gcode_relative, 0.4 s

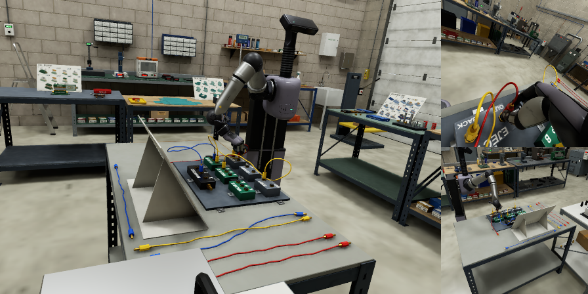R 334 -320 85, -19 32 -93, 79 61 4, 3, tips 14 29 104, 13 50 105, 6 38 53, -8 36 47. Base. Camera 1590 -775 503, -92 27 -29, 25 96 8

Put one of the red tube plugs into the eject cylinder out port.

G91 G1 X-0.7 Y0.5 Z0.7 A-5.9 B-4.4 C-0.3 S0.5
